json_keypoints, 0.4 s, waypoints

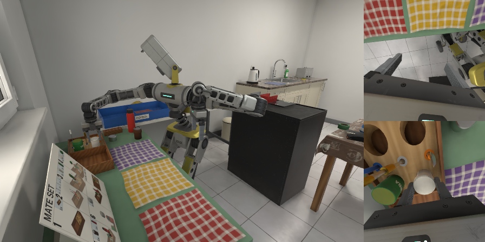R 457 -320 93, 0 0 -100, -94 34 0, 51. L 250 320 243, 0 0 -100, -64 -77 -1, 110. Base. Camera 902 746 592, -73 -58 -35, -62 78 -1
{"right": {"points": [457.3, -320.2, 213.0, 490.5, -332.3, 92.9, 423.5, -308.2, 93.1]}, "left": {"points": [250.0, 319.0, 362.6, 209.1, 269.4, 242.3, 291.8, 369.7, 243.0]}, "base": [0.0, 0.0, 0.000]}

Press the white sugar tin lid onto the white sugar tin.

{"right": {"points": [457.1, -320.1, 208.7, 485.7, -330.6, 88.6, 428.1, -309.9, 88.7]}, "left": {"points": [249.9, 319.2, 362.2, 208.9, 269.5, 241.9, 291.6, 369.9, 242.6]}, "base": [-0.1, 0.0, 0.000]}
